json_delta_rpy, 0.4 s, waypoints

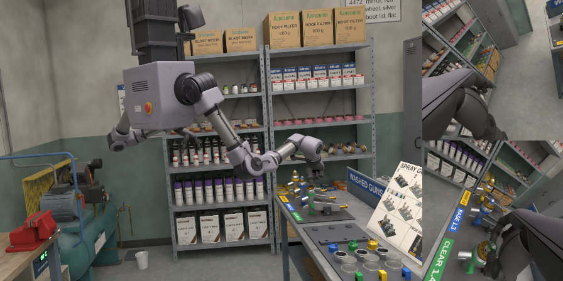R 533 -348 145, -2 -1 -100, 86 50 -2, 7, tips 16 30 108, 22 60 110, 5 45 63, -12 42 56, -28 40 51. L 401 362 283, 0 0 -100, -100 0 0, 96, tips 15 12 123, 26 -105 124, 5 -106 125, -16 -106 122, -40 -102 103. Base. Camera -763 -1224 583, 63 76 -13, 76 -65 -8

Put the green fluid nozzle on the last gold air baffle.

{"right": {"position": {"x": 0.1, "y": -0.3, "z": -6.9}, "grip": 0.00, "thumb": {"thumb_x": 1.0, "thumb_y": 6.0, "thumb_z": -2.2}, "index": {"index_x": -1.0, "index_y": -6.8, "index_z": -3.3}, "middle": {"middle_x": 0.0, "middle_y": 0.0, "middle_z": -0.1}, "ring": {"ring_x": 0.1, "ring_y": 0.0, "ring_z": -0.1}, "little": {"little_x": 0.2, "little_y": 0.1, "little_z": -0.1}}, "left": {"position": {"x": 0.0, "y": -0.3, "z": 0.0}}}
